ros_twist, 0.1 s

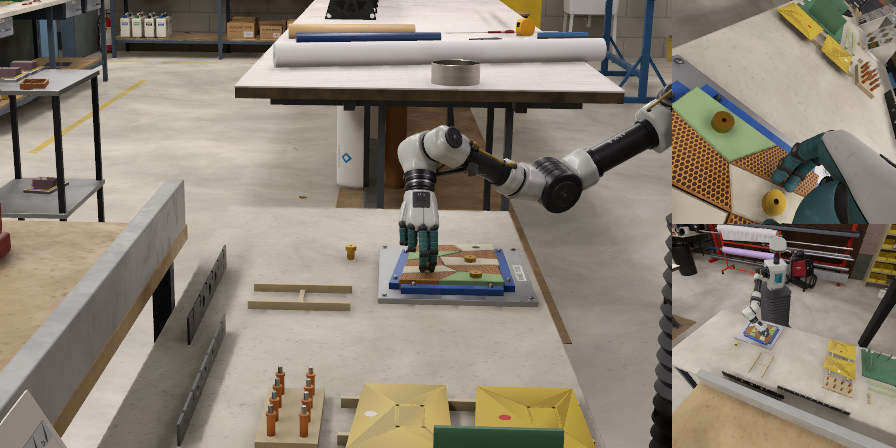R 658 -362 831, 0 0 -100, 70 71 0, 33, tips 15 22 125, 24 70 126, 6 70 126, -10 41 63, -22 40 57. Base. Camera 2169 1033 1473, -65 -71 -27, -74 67 1

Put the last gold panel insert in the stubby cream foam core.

twist: {linear: {x: 0.000, y: 0.000, z: 0.000}, angular: {x: 0.00, y: 0.00, z: 0.00}}
gripper: {position: 0.033}
thumb: {thumb_x: 0.000, thumb_y: 0.000, thumb_z: 0.000}
index: {index_x: 0.000, index_y: 0.000, index_z: 0.000}
middle: {middle_x: 0.000, middle_y: 0.000, middle_z: 0.000}
ring: {ring_x: 0.000, ring_y: -0.010, ring_z: 0.006}
little: {little_x: 0.007, little_y: -0.001, little_z: 0.010}
cmd_vel: {linear: {x: 0.000, y: 0.000}, angular: {z: 0.00}}
